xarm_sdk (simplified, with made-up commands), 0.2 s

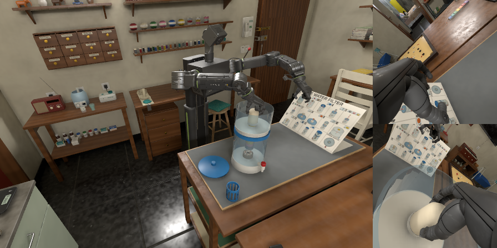R 574 -180 1105, -1 0 -100, 57 82 -1, 42, tips 12 7 105, 21 60 105, 5 62 105, -8 34 52, -17 33 47. L 631 211 1064, 0 -1 -100, -97 26 0, 34, tips 13 -7 93, 13 -71 93, 5 -37 62, -8 -34 56, -18 -33 50. Base. Camera 1044 -946 1570, -70 50 -52, 61 79 -7
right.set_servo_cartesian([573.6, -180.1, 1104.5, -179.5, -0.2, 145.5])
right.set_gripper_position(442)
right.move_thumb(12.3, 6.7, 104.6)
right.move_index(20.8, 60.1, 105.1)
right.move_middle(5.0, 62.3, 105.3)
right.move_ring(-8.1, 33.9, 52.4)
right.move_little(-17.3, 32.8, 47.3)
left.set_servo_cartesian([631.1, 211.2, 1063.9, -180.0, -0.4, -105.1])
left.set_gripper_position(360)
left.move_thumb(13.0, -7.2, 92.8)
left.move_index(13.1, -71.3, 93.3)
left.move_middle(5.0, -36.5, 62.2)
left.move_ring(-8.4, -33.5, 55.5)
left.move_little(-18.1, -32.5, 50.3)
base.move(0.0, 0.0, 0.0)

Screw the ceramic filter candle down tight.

right.set_servo_cartesian([574.4, -180.9, 1104.1, -179.9, 0.2, 135.0])
right.set_gripper_position(283)
right.move_thumb(14.6, 40.1, 96.6)
right.move_index(18.3, 44.2, 100.7)
right.move_middle(4.3, 43.4, 98.4)
right.move_ring(-8.1, 33.9, 50.9)
right.move_little(-17.3, 32.8, 45.2)
left.set_servo_cartesian([631.2, 210.8, 1064.0, -180.0, -0.3, -105.1])
left.set_gripper_position(363)
left.move_thumb(13.2, -6.9, 92.8)
left.move_index(13.1, -71.7, 93.3)
left.move_middle(5.0, -36.7, 61.6)
left.move_ring(-8.4, -33.7, 55.0)
left.move_little(-17.9, -32.5, 50.3)
base.move(0.0, -0.1, 0.0)
